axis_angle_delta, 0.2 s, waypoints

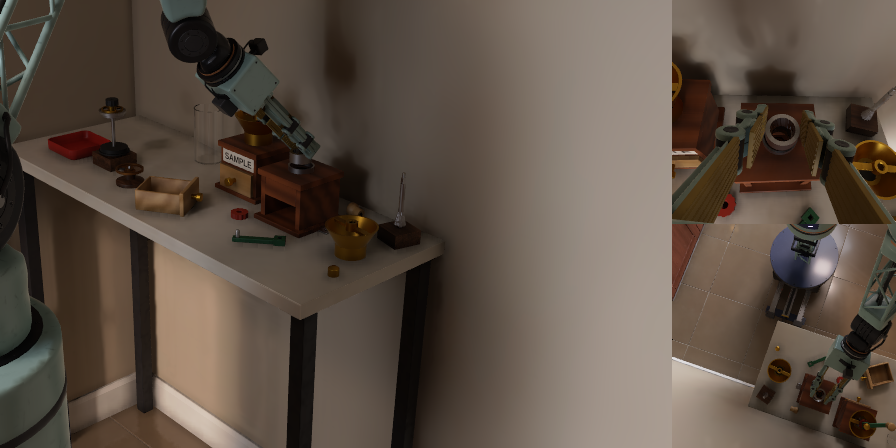R 861 283 167, 70 -10 -71, -14 -99 0, 43. Camera -375 -959 778, 67 62 -41, 69 -72 5

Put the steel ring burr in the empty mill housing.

position: 0.0 0.0 -0.7; gripper: 3.1
